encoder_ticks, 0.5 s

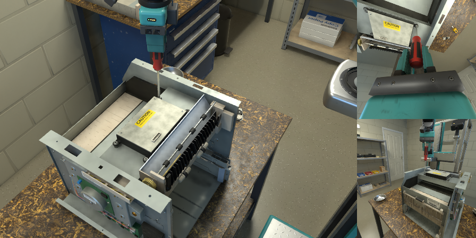R joints -29 32 83 0 65 0, 682 146 494, 0 0 -100, 47 -88 0, 27. Torso joints 904. Camera 278 664 941, 38 -57 -73, -83 -55 0
1723,2414,2990,2051,2786,2052,27,904

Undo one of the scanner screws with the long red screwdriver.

1726,2419,2988,2049,2784,1296,17,903
